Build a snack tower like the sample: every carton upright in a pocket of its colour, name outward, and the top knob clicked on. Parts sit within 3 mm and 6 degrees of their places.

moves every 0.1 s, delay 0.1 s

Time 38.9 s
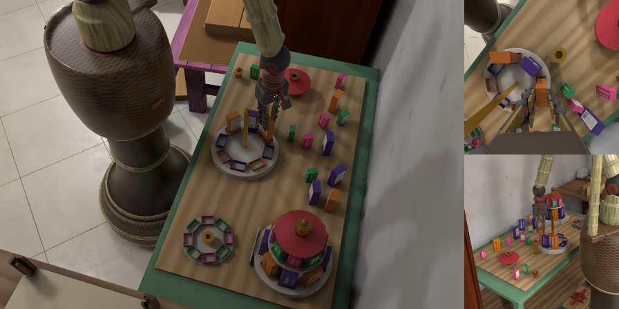C557 R533772459500600500588499548023e488608473

hold
hold
R498499500
R497501501
R497503501500501500500
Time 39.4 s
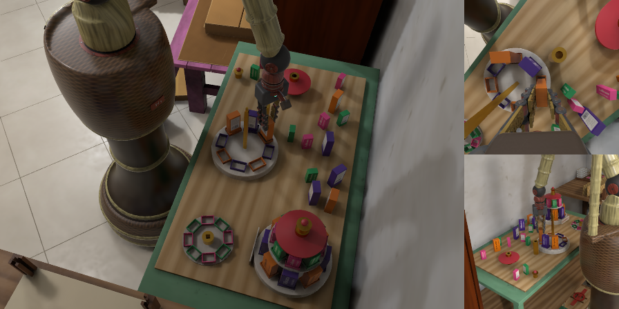C557 R533772459501600500588499548023e488608473

R498504501
R499503500
R499503500
R499503500
R498503500
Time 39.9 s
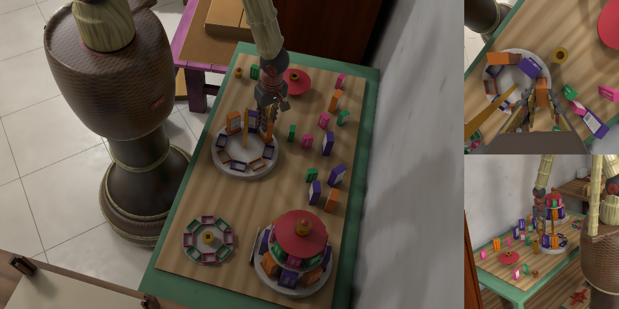C557 R533774459500600500588500548023e490610473

R498502500500500500515
hold
hold
hold
R499498500
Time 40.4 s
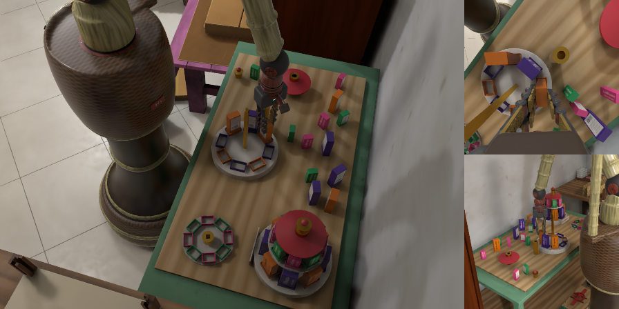C557 R532776460500600500588500548025e490611473

Re507500496
hold
hold
hold
hold
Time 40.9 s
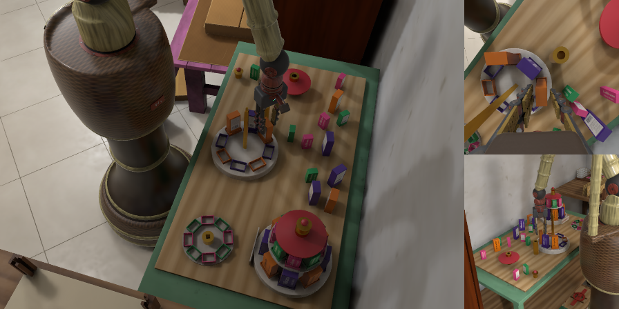C557 R532776460500600500588500548038e491611472

R499497500
R499494500
R500483499
R503472499500501499500
R516467496500505499500
R530471494500510500500
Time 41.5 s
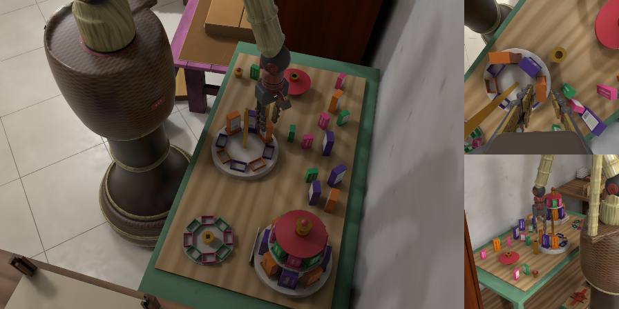C557 R533770459501600500588499547038e488607473

R549483490500515501500
R561497489500519501500
R566507487500521500500
R566510487500521499500
R563511487500520499500
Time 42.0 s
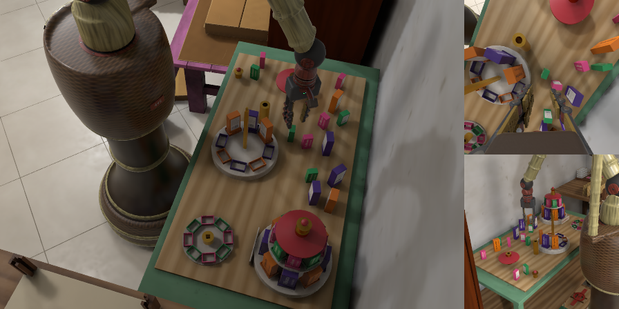C557 R558765455499600500597501523038e496612473

R558511489500518499500
R544512492500514499500
R528512495499510498500
R513508497499505498500
R503502499
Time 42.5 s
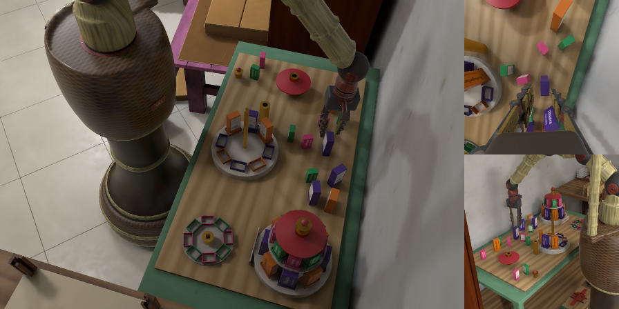C557 R584772450499600500600501495038e508632471

R499498500500500499500
hold
hold
hold
hold
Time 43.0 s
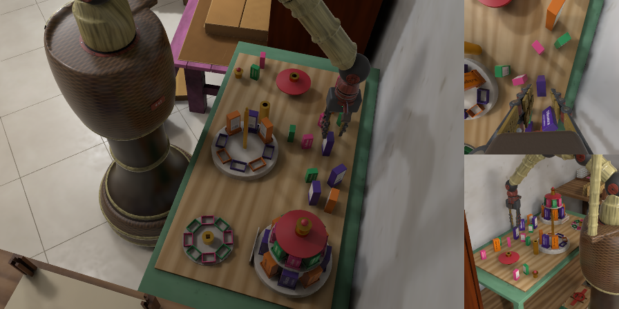C557 R585772450500600500600500493038e508633471

R498502500
R498508501
R498518501500499500500
R500523501
R499521501
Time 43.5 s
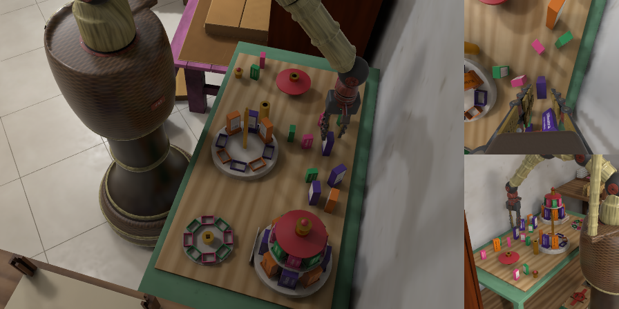C557 R585776450500600500600500494038e509636471

R499513501
R498504500
hold
hold
R499498500500500500484
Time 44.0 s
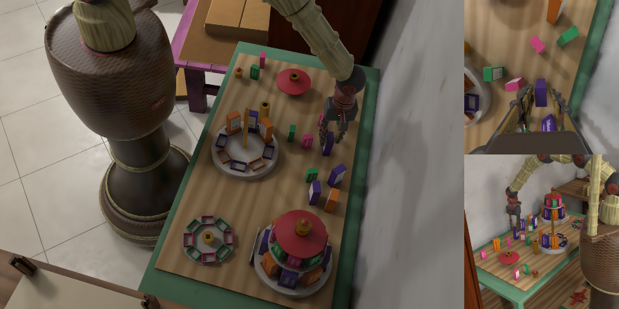C557 R585783450500600500600500494038e511642471

hold
hold
hold
hold
hold
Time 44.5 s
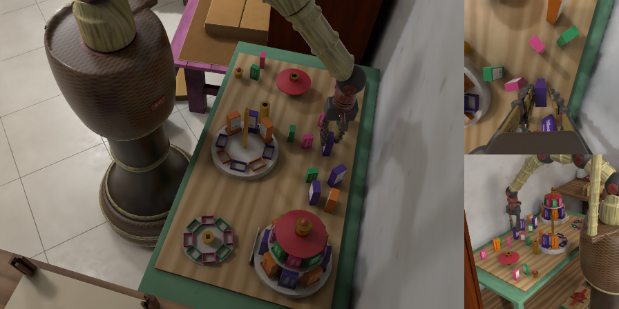C557 R585783450500600500600500494030e511642471

hold
R498498500500500499497
hold
R498497500500500500496
R499497500500500500508
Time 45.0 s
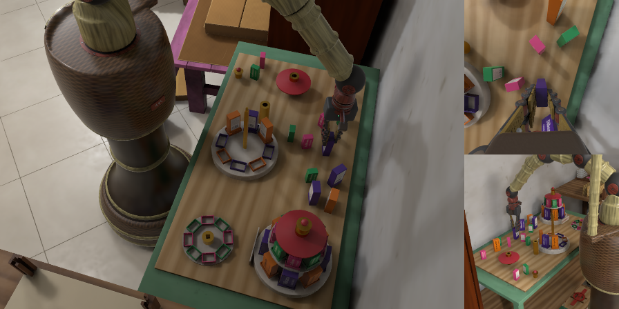C557 R585783450500600500600500494023e510641471

hold
hold
hold
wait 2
R499497500
R498494500
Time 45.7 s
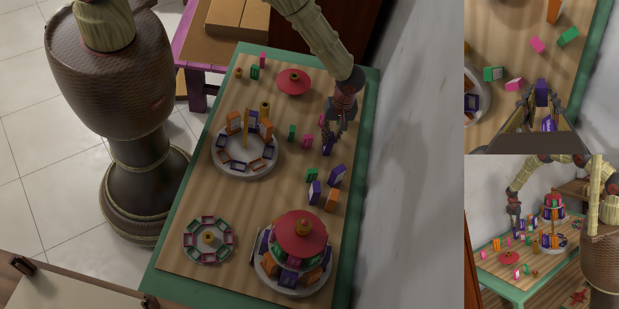C557 R585783450500600500600500494023e510641471

R496482500
R492469499
R484454498500502500500
R473448497501503500500
R461452495501505500500
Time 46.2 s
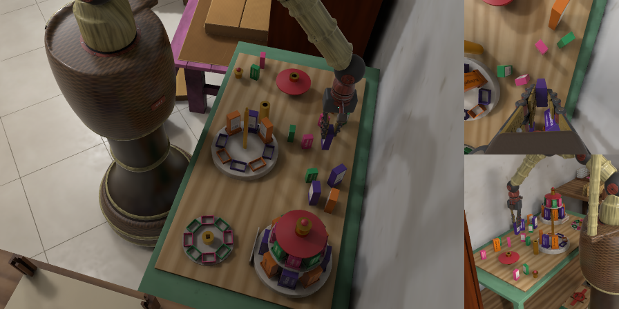C557 R581770450501600500600499493023e507631471

R448462493501507501500
R439471492500508501500
R436473492500508500500
R435476492500508500500
R436479492500508501500
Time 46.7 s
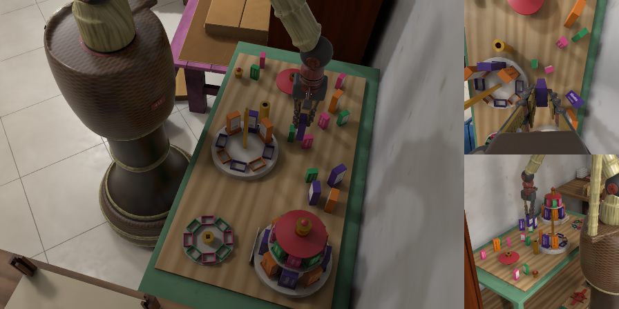C557 R555754446503600500598497481023e490606470

R445485493500507501500
R457491495500506501500
R475496497
R489498498
R497499499
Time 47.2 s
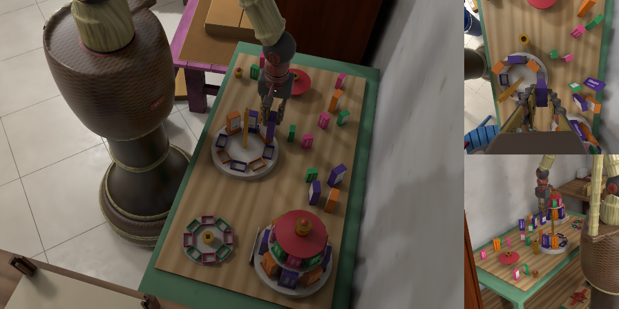C557 R534749444503600500596497472023e476594469

hold
hold
hold
hold
hold
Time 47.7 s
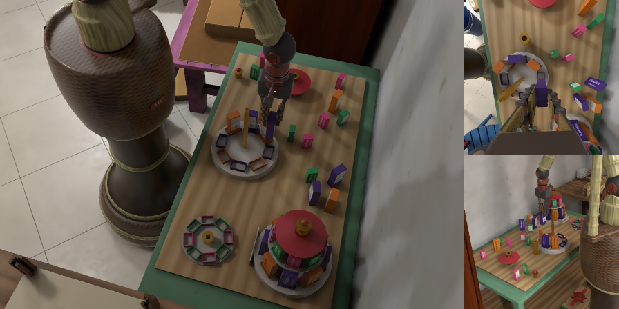C557 R533749444502600500596498472023e476594469

R499505500
R499513500
R499529500
R500540499500501499500
R498545500
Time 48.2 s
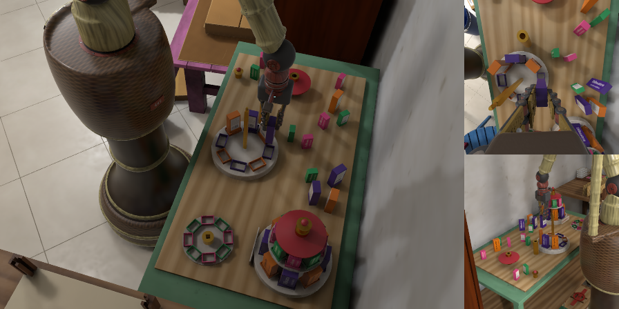C557 R534757444502600500596498472023e479598467

R498539500
R498525501
R498512501
hold
R498499500
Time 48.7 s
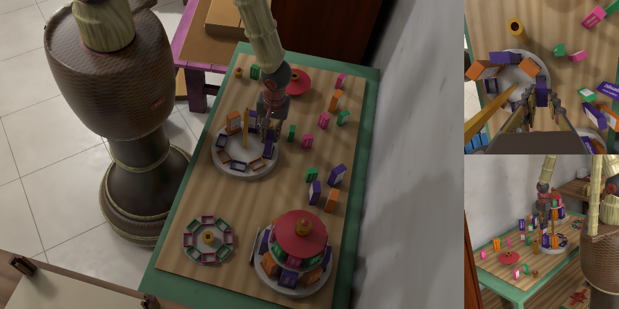C557 R534772444503600500596497471023e487609464

hold
hold
hold
R499500500
R499502500
